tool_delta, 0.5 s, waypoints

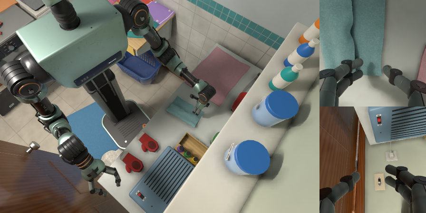R -202 821 -32, 50 64 -58, 76 0 65, 45, tips 0 -32 145, 12 31 146, -12 30 146. L 254 1118 424, 0 100 0, 58 0 82, 35, tips 0 27 146, 12 -25 146, -12 -25 147. Base. Camera 2033, 0 93 37, 100 0 0

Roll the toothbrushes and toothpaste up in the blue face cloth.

R500500500500500500501t500500500i500500500m500501500 L487490532500500500499t500500500i500500500m500500500 B500500500
